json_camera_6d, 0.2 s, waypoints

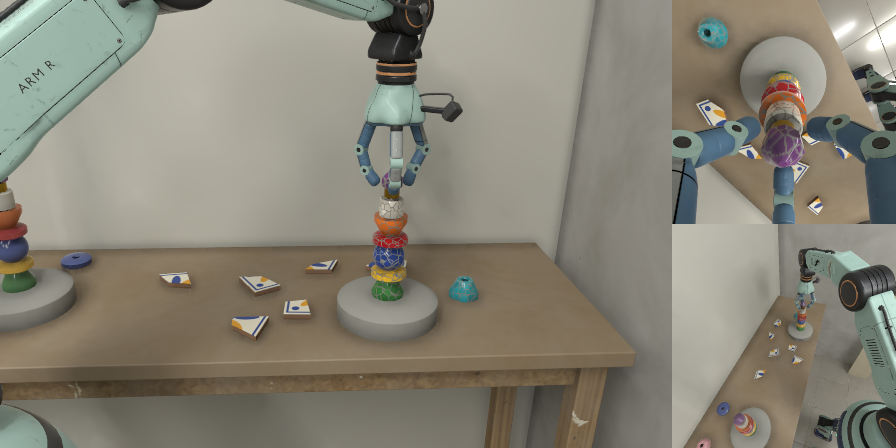R 88 -69 920, 0 93 36, -87 18 -46, 43, tips 0 -30 147, 25 15 147, -26 15 147. Base. Camera 514, 1 -93 -37
{"arm": {"position": [0.088, -0.069, 0.920], "rotation": [0.492, 0.317, -0.811, -0.871, 0.177, -0.459], "gripper": 0.043, "thumb": [0.000, -0.030, 0.147], "index": [0.025, 0.015, 0.147], "middle": [-0.026, 0.015, 0.147]}, "base": [0.000, 0.000, 0.000]}

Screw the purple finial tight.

{"arm": {"position": [0.088, -0.069, 0.920], "rotation": [0.485, 0.319, -0.815, -0.875, 0.174, -0.452], "gripper": 0.033, "thumb": [0.000, -0.024, 0.147], "index": [0.021, 0.013, 0.147], "middle": [-0.022, 0.013, 0.147]}, "base": [0.000, 0.000, 0.000]}
